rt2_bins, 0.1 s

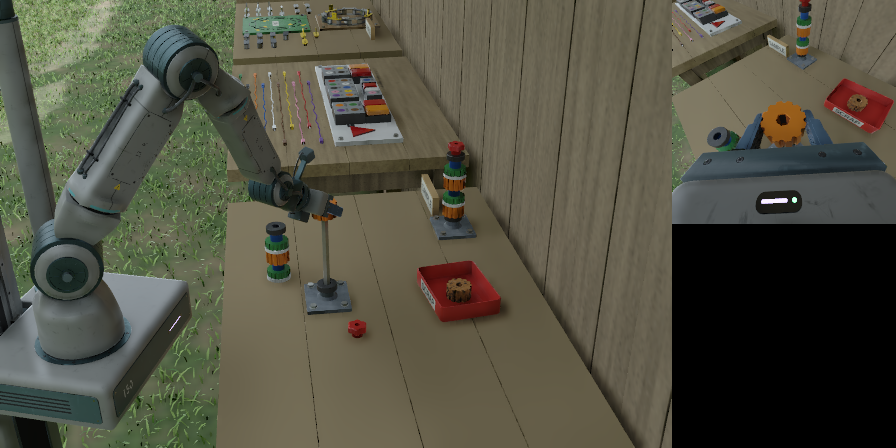R 384 480 232, 27 78 -56, 94 -33 0, 55. Base. Camera 787 -1048 1006, -21 86 -46, 97 23 -3

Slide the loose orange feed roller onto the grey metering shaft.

0 128 128 124 128 128 128 151 128 128 128
